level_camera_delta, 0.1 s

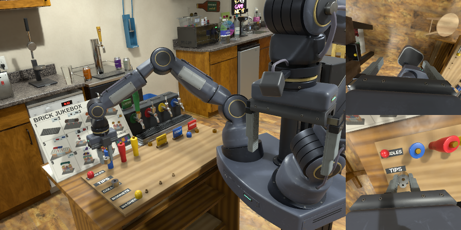R -323 573 982, -1 100 0, 79 1 61, 28. L 167 246 395, 0 100 1, -73 0 69, 110. Base. Camera 674, -3 38 93, 100 8 0

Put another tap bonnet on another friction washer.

R536477552500466499490 L500500500
